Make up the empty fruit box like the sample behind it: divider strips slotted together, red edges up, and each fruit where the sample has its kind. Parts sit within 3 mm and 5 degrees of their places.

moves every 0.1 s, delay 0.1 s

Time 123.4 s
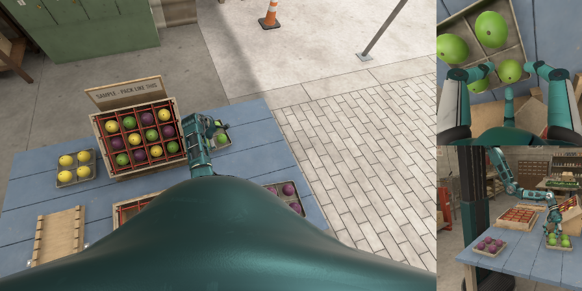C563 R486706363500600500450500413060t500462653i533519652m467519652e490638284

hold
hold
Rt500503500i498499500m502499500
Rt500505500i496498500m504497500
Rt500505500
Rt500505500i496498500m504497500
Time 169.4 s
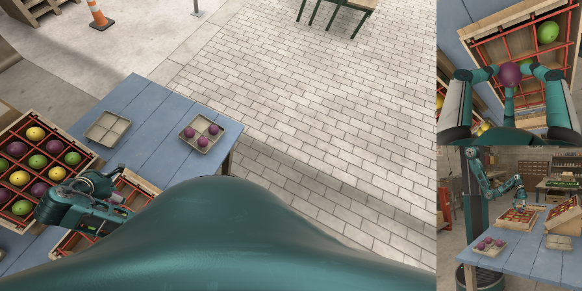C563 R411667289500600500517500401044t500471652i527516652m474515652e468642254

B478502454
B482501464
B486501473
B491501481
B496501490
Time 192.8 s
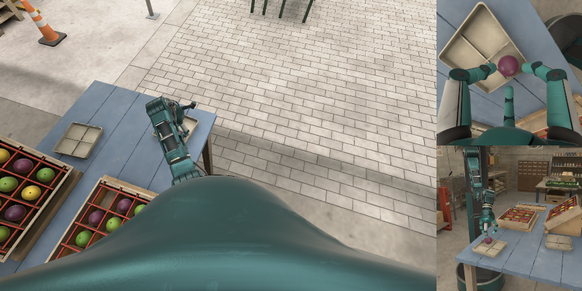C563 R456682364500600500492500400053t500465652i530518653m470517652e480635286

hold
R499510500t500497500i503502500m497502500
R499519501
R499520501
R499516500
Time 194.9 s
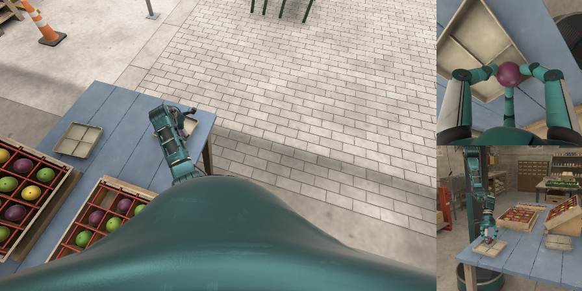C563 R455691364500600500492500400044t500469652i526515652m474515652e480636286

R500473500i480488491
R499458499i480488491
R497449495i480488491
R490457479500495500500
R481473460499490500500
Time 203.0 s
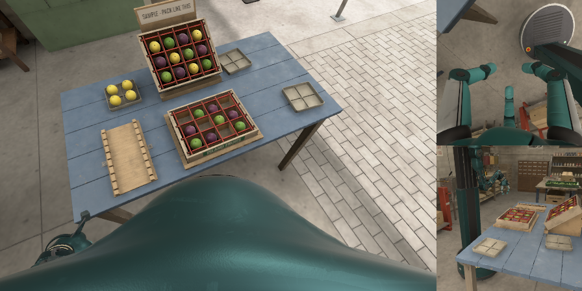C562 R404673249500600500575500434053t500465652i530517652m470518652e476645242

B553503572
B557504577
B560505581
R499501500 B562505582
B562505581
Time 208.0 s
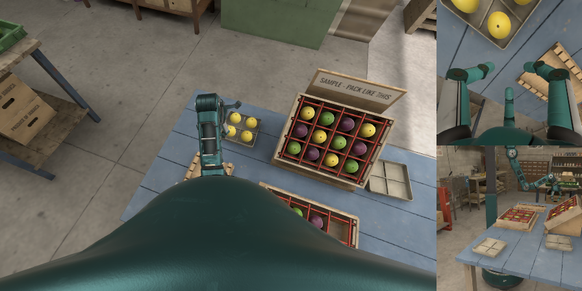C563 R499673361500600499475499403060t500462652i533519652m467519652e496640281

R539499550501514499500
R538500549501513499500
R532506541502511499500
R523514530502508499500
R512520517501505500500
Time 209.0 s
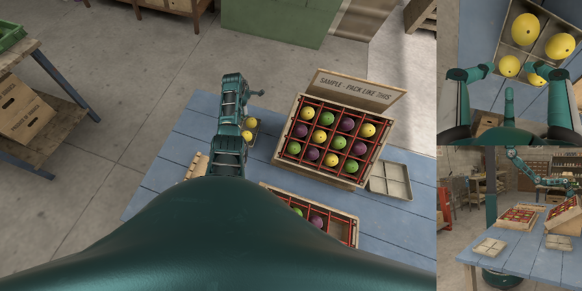C563 R521682388499600500450499413060t500462652i533519652m467519652e505621307

R500510501
R500520500
R500521500
R500516500
R500509500
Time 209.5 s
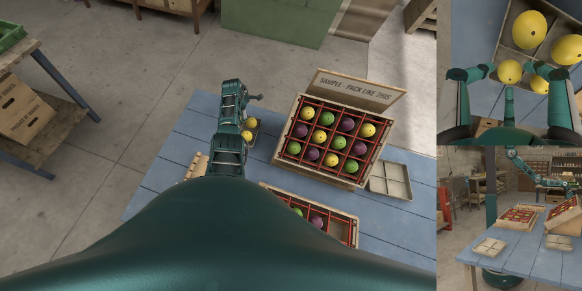C563 R521690388500600500451499413060t500462652i533519652m467519652e505620308

hold
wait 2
Rt500502500i498499500m502499500
Rt500505500i496498500m504497500
hold
Rt500505500i496498500m504497500
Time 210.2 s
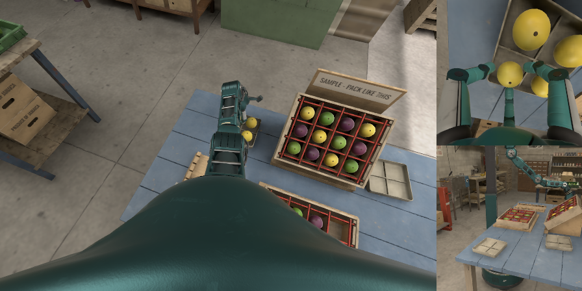C563 R521691388500600500450500413057t500464652i532518652m468518652e505620308

Rt500505500i496498500m504498500
Ri496498500m504498500
Rt500501500i499500500m501499500
Rt500506498i492495497m509495497
Rt500512495i484491493m516491493
Rt500517493i479488490m521488490
R500498500t500516494i480489492
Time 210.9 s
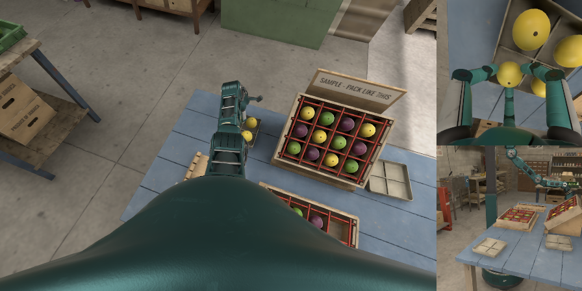C563 R521691388500600500451500413045t500469652i527516652m473516652e505620308

R500486500
R500472500t500514495m519489492
R500456499
R502447493500501500500
R509458475500508500500
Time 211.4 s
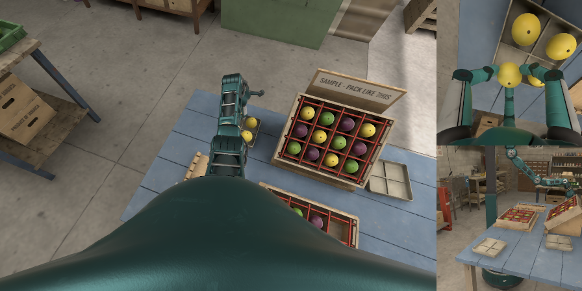C563 R521680388500600500450500413042t500471651i526515651m475515651e505622306

R516476454499515500500
R520490442499519500500
R521497439499520500500
R522501438499520500500
R521501439499520500500
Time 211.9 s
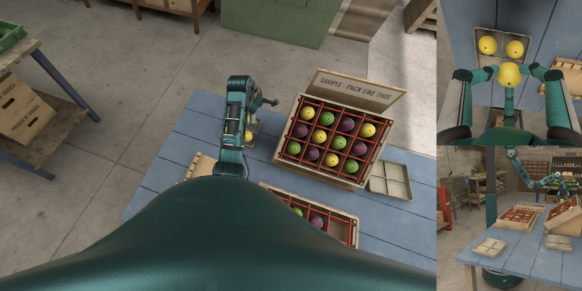C563 R529667364500600501430501429042t500471651i525515651m475515651e506634291

R521501439498520500500
R522501439498521500500
R522501438499521500500
R522500438499520500500
R522500438499520500500
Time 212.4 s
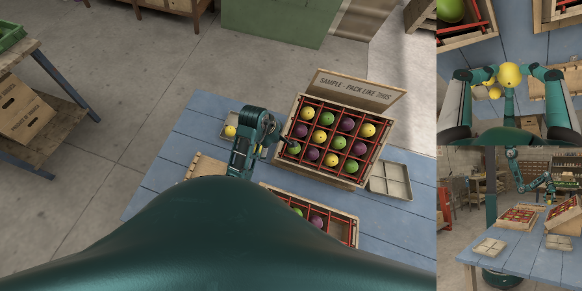C563 R540667330500600501408500460042t500471651i525515651m475515651e506644269

R522501439499520500500
R522501439498520500500
R522501439498521500500
R522501438499521500500
R521500438499520499500
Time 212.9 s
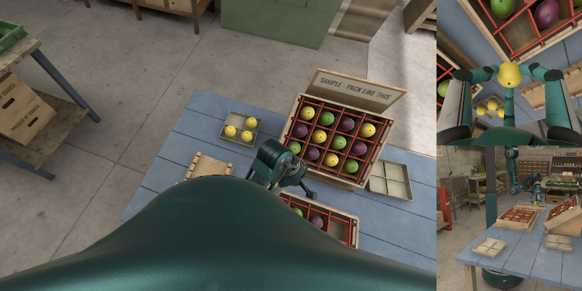C563 R551667297499600501400499497042t500471651i525515651m475515651e503648252

R521500439499520499500
R520501442499519500500
R517506453499516500500
R512511467498512499500
R507516480498507499500
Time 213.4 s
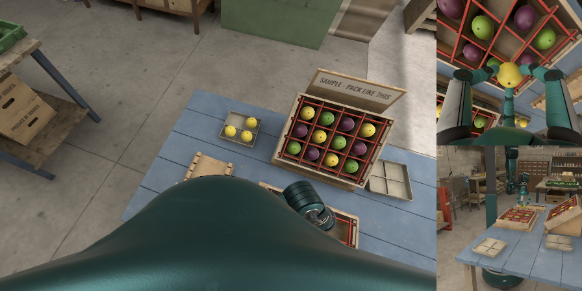C563 R561668266499600502405499532042t500471651i526515651m475515651e497648245

R504520490
R502522496
R500522499
R500521500
R500519500
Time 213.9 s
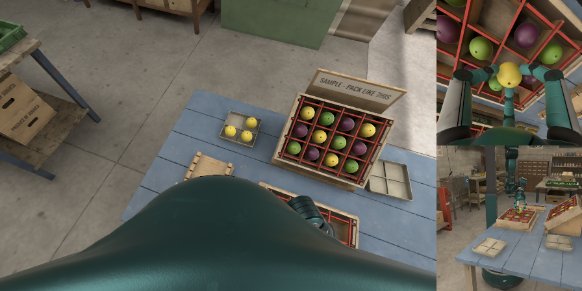C563 R563678260500600500407500537042t500471651i526515651m475515651e492648242

R500511500
hold
hold
R500500500t500510496i487492494m513492494
R501500501t500503499i495497499m505497499
Rt500499500i501500500m499500500
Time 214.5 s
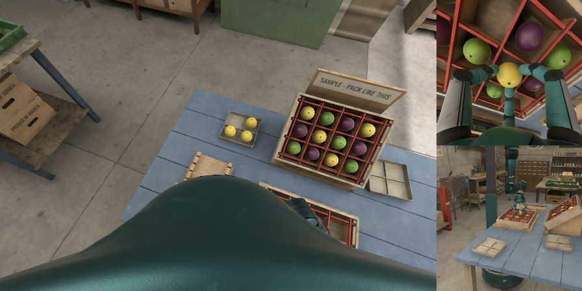C563 R563684260500600500407500537042t500471651i526515651m475515651e490647241

Rt500499500
Rt500499500i501501500m499501500
Rt500498500i501501500m499501500
hold
R500497500
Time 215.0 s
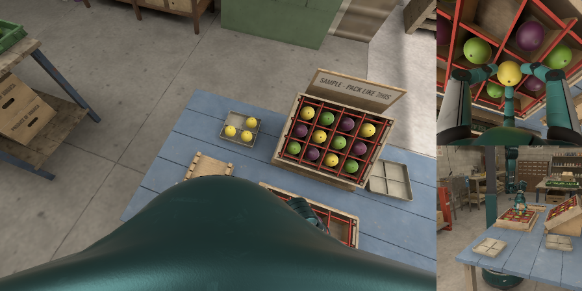C563 R563684260500600500407500537048t500468652i528516652m472516652e490647241

R499487500t500498500i501501500m499501500
R496476504500499500500i502501500m498501500
R487475520500494500500
R477481537500489501500
R471490547500485501500t500499500
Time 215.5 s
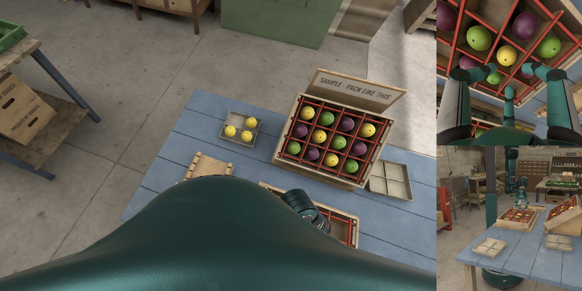C563 R560674266501600500405501531052t500466652i530517652m470517652e492648242

R469497552500484501500
R468500554500484501500
R468501554501484501500
R471501555501483501500
R474500556501483501500
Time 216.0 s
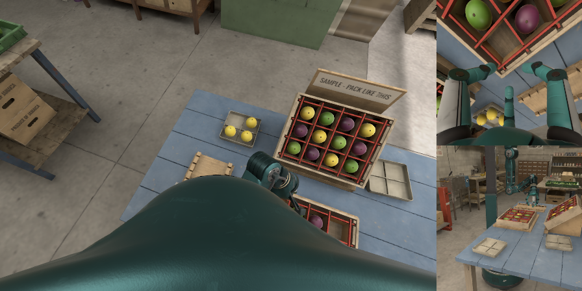C563 R543673295501600499400501502053t500465652i530517652m470517652e497648244

R478500558501483501500
R483501560501483501500
R490501562501483501500
R495500563501483501500
R500500563501483500500
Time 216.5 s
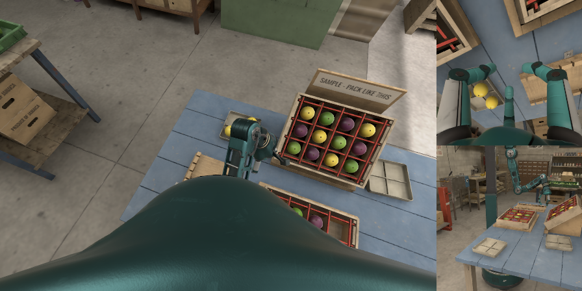C563 R535673327500600499405500470053t500465652i530518652m470517652e503646263

R503500563501484500500
R505500562501484500500
R506500562501483500500
R506500562501483500500
R505501560501484500500
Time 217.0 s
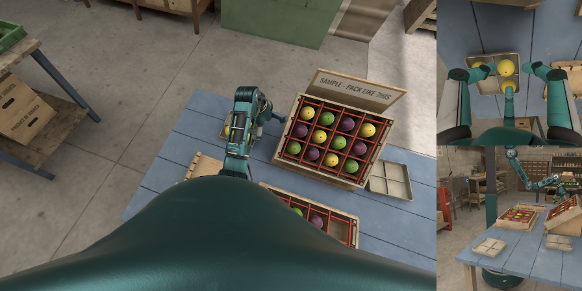C563 R537673361500600499418499442053t500465652i530518652m470517652e508636287

R504508549502487500500
R503516535502491500500
R502521519501495500500
R501522507
R501515501
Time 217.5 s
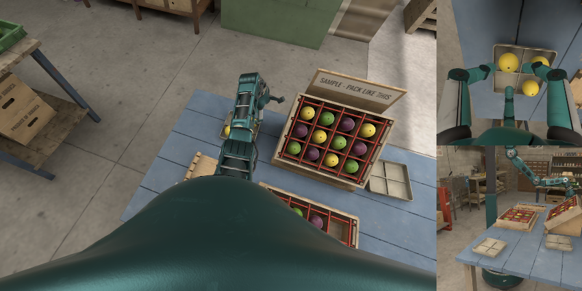C563 R539680380500600499430499429053t500465652i530518652m470517652e512623304

hold
hold
hold
R501510500t500497500i503502500m497502500
R502520499
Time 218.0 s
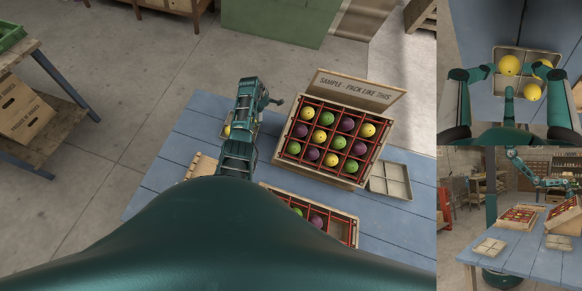C563 R539683381500600500430500429053t500465652i530518652m470517652e512623304

R501521499
R500516500
R500509500
hold
R500500500
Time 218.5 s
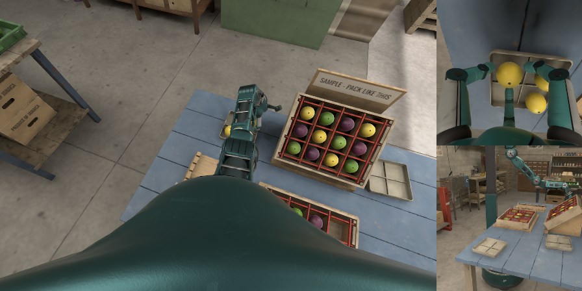C563 R540691380500600500430500429060t500462652i533519652m467519652e512622305

hold
Rt500501500i498499500m502499500
Rt500504500i496498500m504498500
hold
Rt500504500i496498500m504498500
Rt500504500i496498500m504498500
Ri496498500m504498500
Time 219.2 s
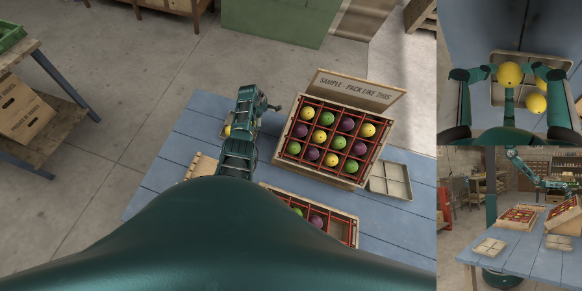C563 R540691380500600500430500429051t500466652i529517652m471517652e512622305

Rt500503501i499500500m499500500
Rt500502500i495497499m505497499
Rt500508497i487493495m513493495
Rt500514494i480489491m521488491
R500498500t500515494i480488491m520488491
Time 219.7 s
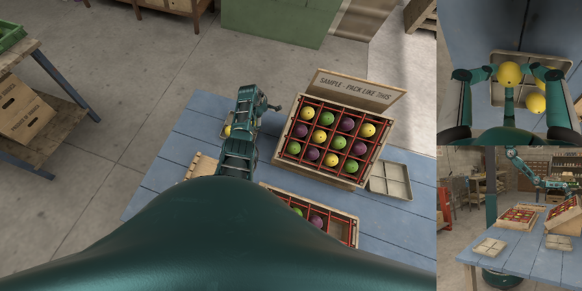C563 R540691380500600500430500429046t500469652i527516652m473516652e512622305

R500487500
R500473500
R500457499
R500447495500501500500i482490492
R501457476500505501500
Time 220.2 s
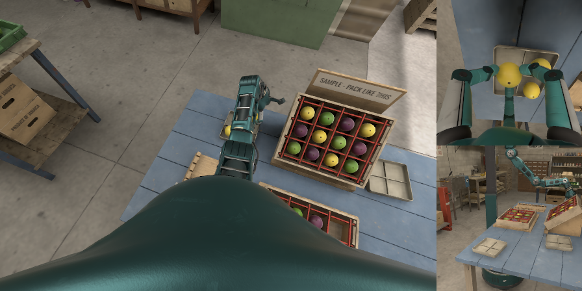C563 R540677380501600500430501429042t500471651i525515651m475515652e512624303

R502475454500510501500
R503489441499514500500
R503496437499515500500
R502500436499515500500
R503501437499515500500
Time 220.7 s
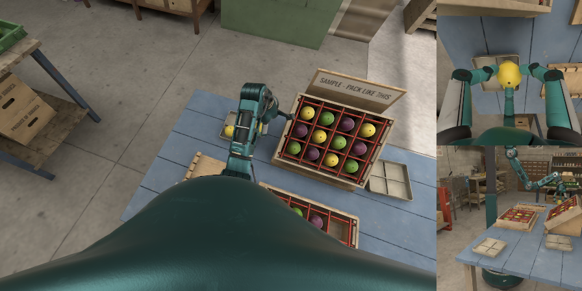C563 R540667353500600501416501445042t500471651i525515651m475515652e510636288

R506501437498515501500
R510501437498516501500
R517501439499516500500
R523501441499516500500
R531501445499516500500
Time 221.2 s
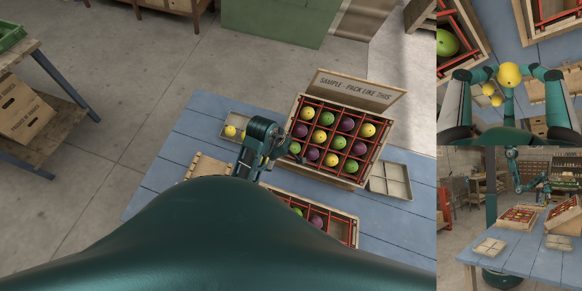C563 R545667319500600501404500472042t500471651i525515651m475515652e506645265

R538501450499516500500
R544500455499516500500
R548500458499515500500
R550501460499515499500
R551500460499515499500
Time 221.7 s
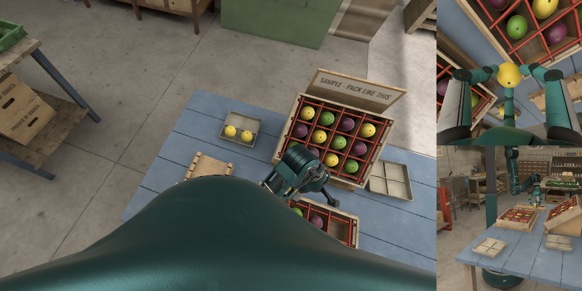C563 R567667293499600501400499500042t500471651i525515651m475515652e509647256

R551500460499515499500
R551500460499515499500
R550500461499514499500
R547501463499514499500
R537506470499512499500
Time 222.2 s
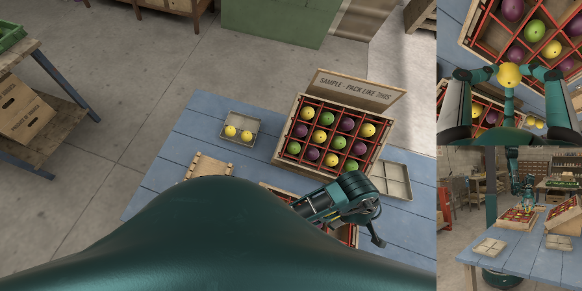C563 R594667272499600501404499527042t500471651i525515651m475515652e523644255

R526511479499508499500
R515516488499504499500
R507519494
R502521498
R500522500
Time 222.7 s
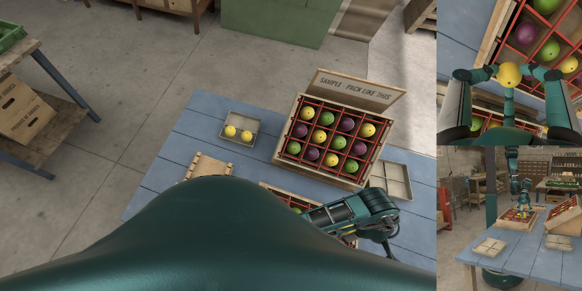C563 R604675263499600500407500537042t500471651i525515651m475515652e529642254

R500521500
R500518500
R499510500
R499503500
hold
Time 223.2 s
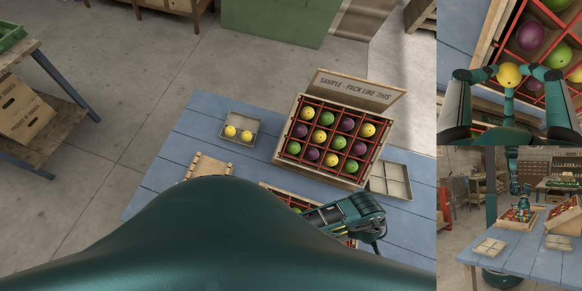C563 R603684263500600500407500537042t500471651i525515651m475515652e526643253

hold
Rt500506498i491494497m509494497
R500500499t500501500i499500500m501500500
Rt500499500i501500500m499500500
Rt500499500i501501500m499501500
Rt500498499i501501499m499501499
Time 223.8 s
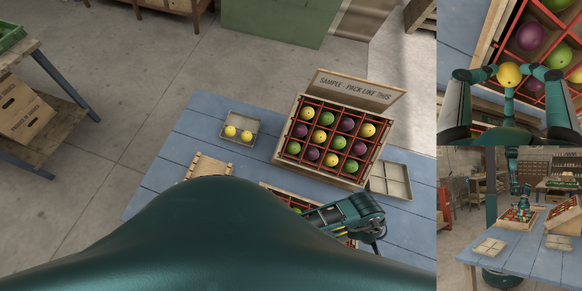C563 R603684263500600500407500537045t500469652i527516652m473516652e525643253

hold
hold
R499497500t500499501i502501501m498501501
R499486501t500498501m498501501
R496476505t500498501i502501501m498501501
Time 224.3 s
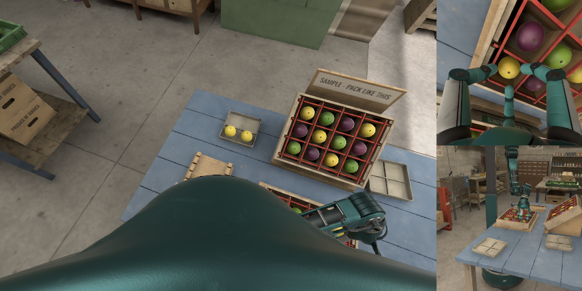C563 R603683263500600500407500537049t500467651i528516651m472516652e525643253

R483475516500499500500
R466481527500498500500t500499501
R456490534500497501500
R452497538500497501500
R451500539500497501500
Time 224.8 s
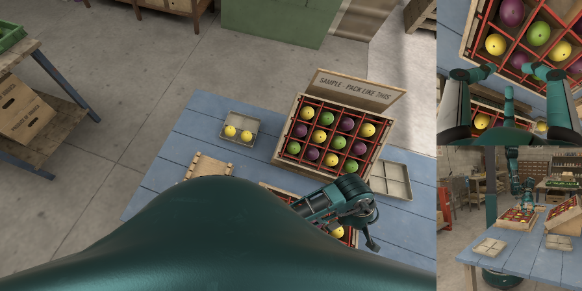C563 R591673274501600500406501534052t500465652i530517652m470517652e520644255

R451501538500497501500
R452501538500497501500
R452501539500497501500
R452501540500497501500
R453500540501496501500
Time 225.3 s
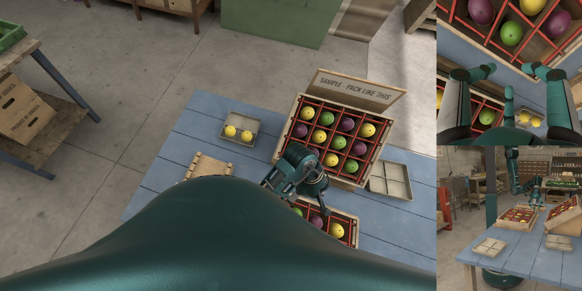C563 R565673296501600499404501529053t500465653i530517652m470517652e509646257

R455500543501496501500
R458501545500497501500
R461501548500497501500
R464500551501496501500
R467500553501496500500
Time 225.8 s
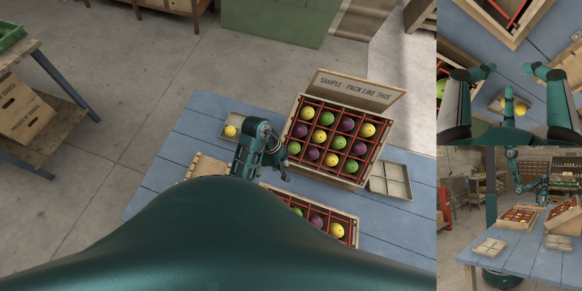C563 R541673320501600500403501523053t500465653i530517652m470517652e505645268

R469500554501496500500
R469500554500497501500
R470500554500498502500
R471500554500497501500
R473501552501497500500
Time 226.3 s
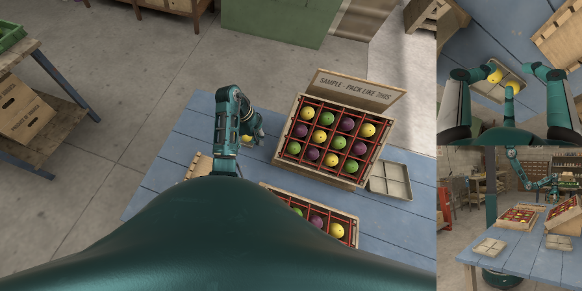C563 R524673349500600499401500517053t500465653i530517652m470517652e502635290

R478507543501497500500
R484515530
R492521516
R498521506
R500513501
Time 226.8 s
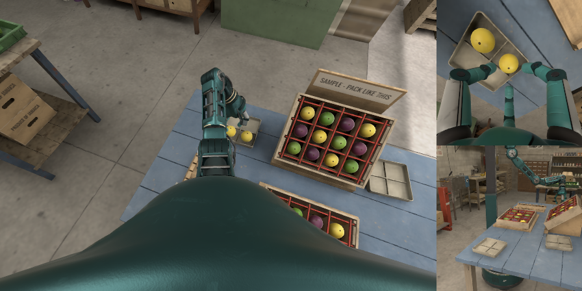C563 R514679369501600499401501513053t500465653i530517652m470517652e497623306

R501505500
hold
R500500500
R500501500t500498500i503502500m497502500
R501510499t500497500
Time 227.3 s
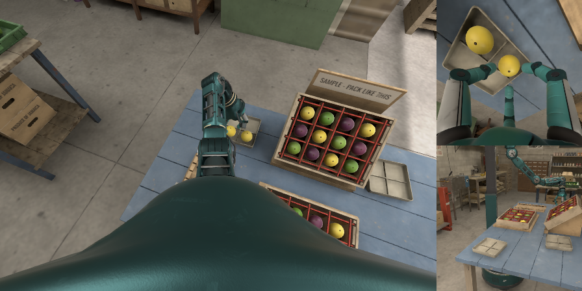C563 R514682370500600500401500513053t500465653i530517652m470517652e497623306

R501519499
R501520499
R500515500
R500509500
hold
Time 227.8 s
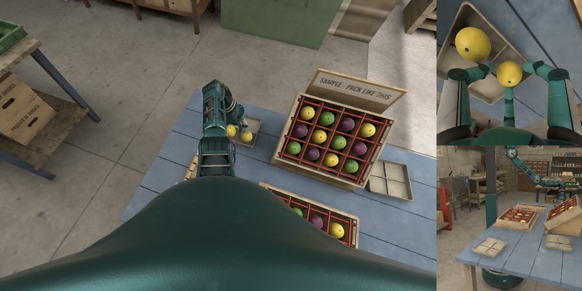C563 R514691369500600500401500513059t500462653i533519652m467519653e497622306

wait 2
Rt500503500i498499500m503499500
Rt500505500i496498500m504497500
Rt500505500
Rt500505500i496498500m504497500
Rt500505500i496498500m504497500
